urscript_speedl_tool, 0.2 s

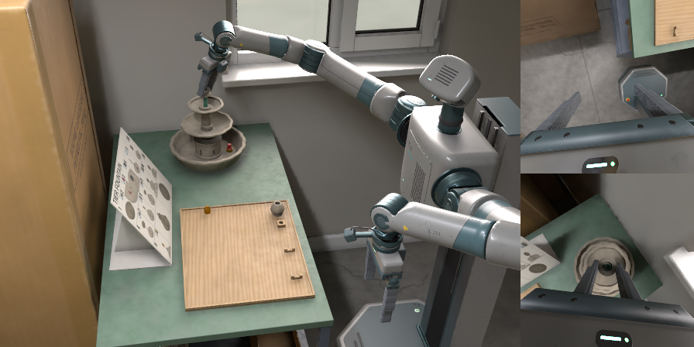R -200 1029 1976, -31 93 21, 56 -1 83, 41. L 289 1087 1018, 0 100 0, -12 0 99, 128. Base. Camera 1321, 0 58 82, 100 0 0

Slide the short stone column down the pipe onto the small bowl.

speedl(in_tool([-0.044, -0.001, 0.106, 0.01, -0.01, 0.01]), a=5) # right
rq_move(193) # right
speedl(in_tool([0.000, 0.000, 0.000, 0.00, 0.00, 0.00]), a=5) # left
rq_move(0) # left
set_base([0.000, 0.000, 0.00])
